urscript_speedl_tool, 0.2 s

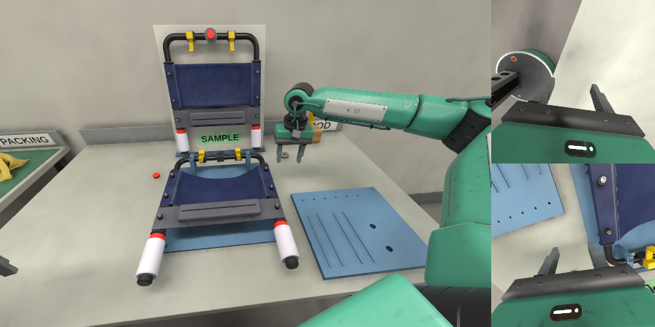R 149 384 515, 0 100 1, -100 0 1, 58. L -480 416 128, 0 100 0, -36 0 93, 72. Base. Head -22 38. Camera 1310, 0 62 79, 100 0 0

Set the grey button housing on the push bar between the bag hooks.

speedl(in_tool([-0.113, -0.105, 0.094, -0.01, 0.03, 0.19]), a=5) # right
rq_move(121) # right
speedl(in_tool([-0.002, -0.001, -0.001, 0.00, 0.00, 0.00]), a=5) # left
rq_move(88) # left
set_base([0.000, 0.000, 0.00])
set_head([0.00, 0.00])
